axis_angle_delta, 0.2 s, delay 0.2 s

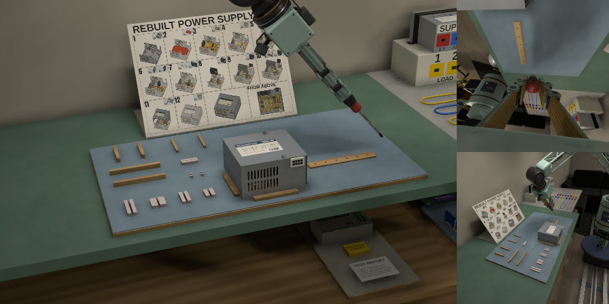R 770 -300 172, -61 -11 -78, 20 -98 -2, 30. Base. Camera 914 1264 816, 7 -89 -46, -100 -6 -3

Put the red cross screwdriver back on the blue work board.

position: 1.1 0.0 -3.7; rotation: -0.08 -0.28 0.96 8.4; gripper: 2.1
base: 0.0 0.0 0.0
